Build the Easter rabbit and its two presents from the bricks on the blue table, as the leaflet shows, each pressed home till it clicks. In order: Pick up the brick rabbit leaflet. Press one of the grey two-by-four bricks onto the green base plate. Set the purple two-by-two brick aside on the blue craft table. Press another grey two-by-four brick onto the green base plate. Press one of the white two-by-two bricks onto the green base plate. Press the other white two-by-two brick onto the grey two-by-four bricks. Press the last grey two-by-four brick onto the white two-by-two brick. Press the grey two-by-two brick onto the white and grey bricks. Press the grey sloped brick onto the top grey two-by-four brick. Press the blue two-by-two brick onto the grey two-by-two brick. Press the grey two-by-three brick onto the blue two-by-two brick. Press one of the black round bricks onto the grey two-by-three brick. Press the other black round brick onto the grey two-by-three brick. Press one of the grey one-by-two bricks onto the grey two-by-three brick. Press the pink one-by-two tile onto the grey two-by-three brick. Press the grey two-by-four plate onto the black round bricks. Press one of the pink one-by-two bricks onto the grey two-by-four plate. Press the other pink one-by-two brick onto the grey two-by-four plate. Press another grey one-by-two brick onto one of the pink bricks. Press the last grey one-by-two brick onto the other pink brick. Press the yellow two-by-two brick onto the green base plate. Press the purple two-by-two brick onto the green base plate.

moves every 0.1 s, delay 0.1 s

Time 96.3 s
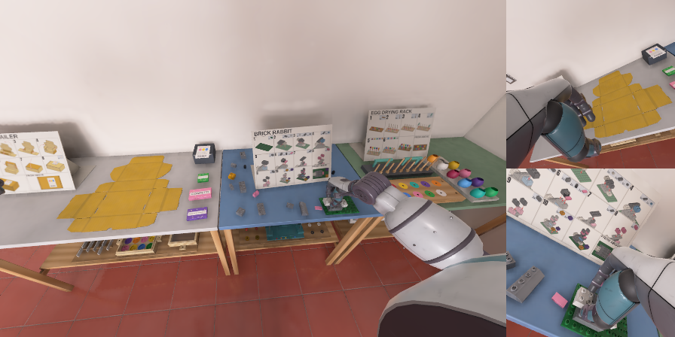C544 R593664367501600500496500600013t522536653i523581655m509556578e653613242 L348580301500600500534500406036t521470654i530414654m505413654e342541163

R500504500
hold
hold
hold
R500504499
hold
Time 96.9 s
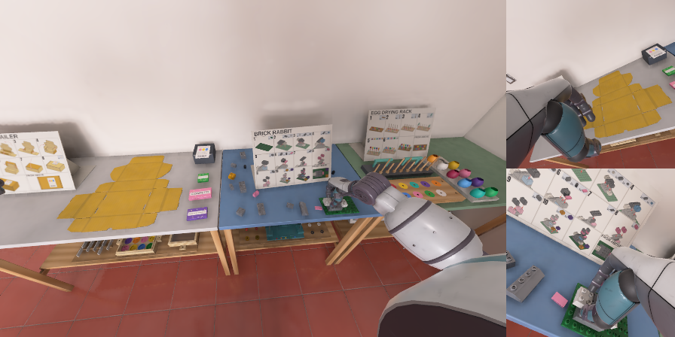C544 R593665367501600500496500600013t522536653i523581655m509556578e653613242 L348581301500600500534500406036t521470654i530414654m505413654e342541164

R500505500
R500505500
hold
R500505500
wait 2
R500503500t501510498i501490498
R501501500t500501500i500500501
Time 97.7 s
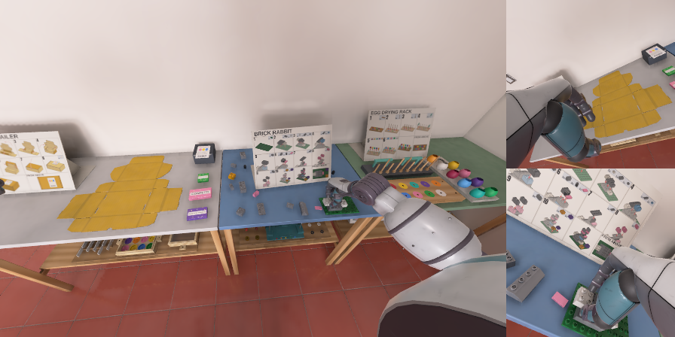C544 R593665368501600501496499600013t522535653i523582655m509556578e653613242 L348581301500600500534500406036t521470654i530414654m505413654e342541164

Rt500499500i500501500
hold
R500501500t500499500i500500499
Ri500501500
Rt500495500i499505500m500500501
Rt500493500i499506500m500499506
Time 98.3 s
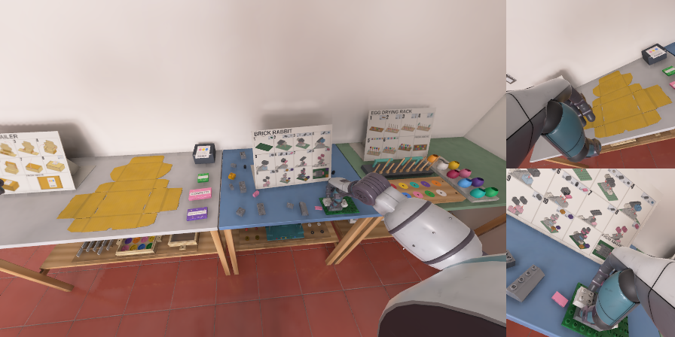C544 R593665367501600500496500600018t521532653i523585655m509556579e653613242 L348580301500600500534500406036t521470654i530414654m505413654e342541163

Rt500495500i499504500m500500507
Ri500501500m500500507
R500496500m500500507
R500488500m500500503
R495484501500499501500m500500503
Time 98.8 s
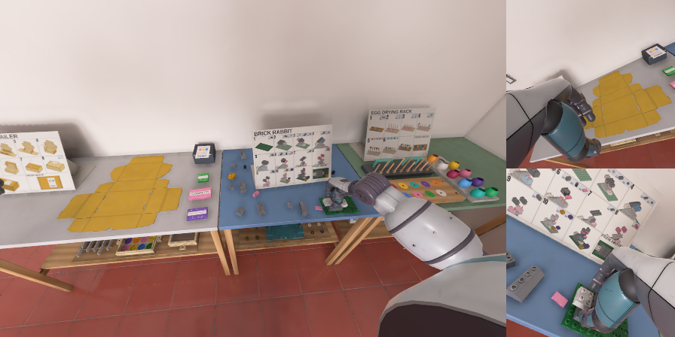C544 R593663367501600500496500600025t521527653i522589655m509555589e653613242 L348580301500600500534500406036t521470654i530414654m505413654e342541163

R486486504500496501500m500500502
R473491507499493501500t500496500i499503500
R461495510499491502500t500493500i499507500m500500502
R452498512499489503500t500490500i499510500m500499502
R448499512500488503500t500489500i500511500
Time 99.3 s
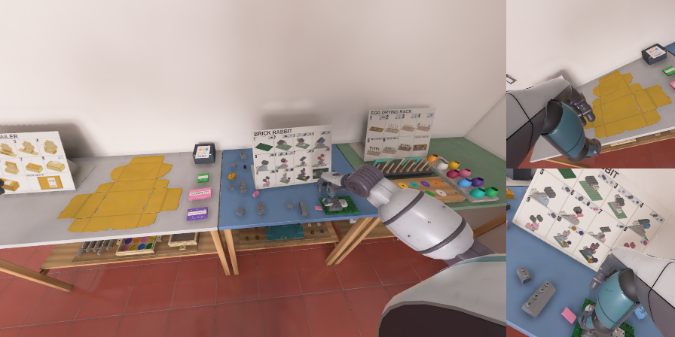C544 R578659371498600499484500599034t521521653i521596655m509555592e652612253 L348580301499600500534500406036t521470654i530414654m505413654e342541163

R446499512500488503500t500489500i500511500
R444499511499489503500t500492500
R443499511499489503500
R443499510499490503500
R444500508499491503500t500499500
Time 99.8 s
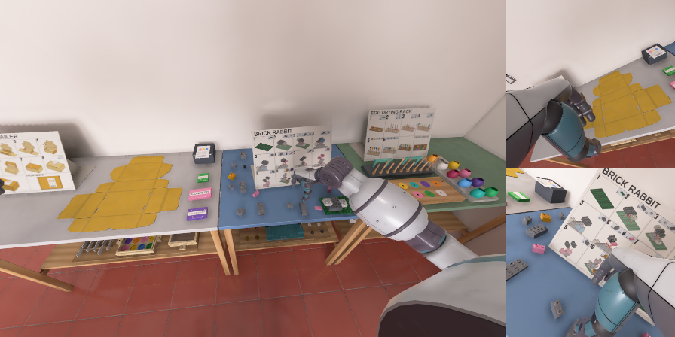C544 R551659376495600497465501594051t521510653i521606655m509555593e640619270 L348580301499600500534500406036t521470654i530414654m505413654e342541163

R443499507500492502500
R443500505500493501500
R443500504500494501500
R443501503
R443502504501500500500
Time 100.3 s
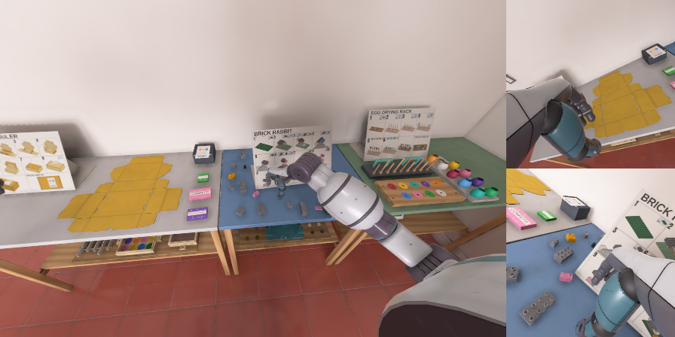C544 R522659378493600495455501589051t521509653i521606655m509555593e621629283 L348580301499600500534500406036t521470654i530414654m505413654e342541163

R444501508501504498500
R446500515502508497500
R451501523502511497500
R457503529502513497500
R466504531502512497500
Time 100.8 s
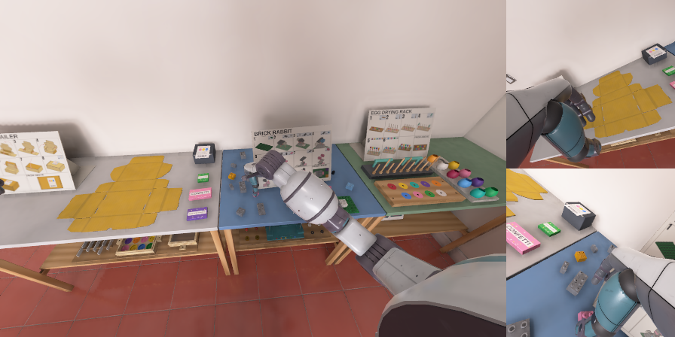C544 R497660387497600497468502595051t521509653i521606655m509554593e593637295 L348580301500600500534500406036t521470654i530414654m505413654e342541163

R475507528502510497500
R485512520501507497500
R493515511
R498514504
hold
